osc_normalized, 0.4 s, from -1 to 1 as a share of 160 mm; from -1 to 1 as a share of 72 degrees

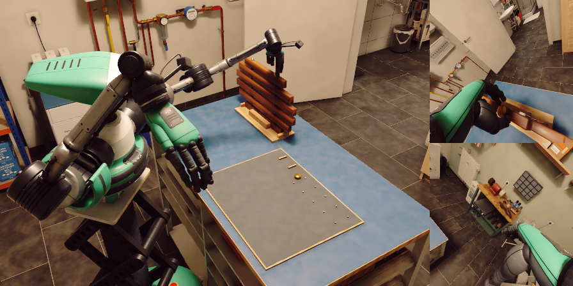R 432 -321 593, 0 0 -100, 88 -48 0, 96, tips 15 -12 123, 21 106 124, 4 106 125, -13 107 122, -28 104 102. L 447 703 317, 2 2 -100, 8 -100 -2, 31, tips 15 -24 125, 24 -70 126, 6 -70 125, -10 -41 61, -22 -40 56. Base. Camera 691 -889 1096, -27 77 -58, 95 30 -5

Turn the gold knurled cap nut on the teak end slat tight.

[0.000, 0.000, 0.000, 0.000, 0.000, 0.000, -1.00, 0.000, 0.000, 0.000, 0.000, 0.000, 0.000, 0.000, 0.000, 0.000, 0.000, 0.000, 0.000, 0.000, 0.000, 0.000, -0.003, 0.002, 0.005, -0.003, 0.000, 0.023, 0.37, 0.000, 0.000, 0.000, 0.000, 0.000, 0.000, 0.000, 0.000, 0.000, 0.001, -0.001, 0.015, -0.001, 0.001, 0.013, 0.000, 0.000, 0.000]
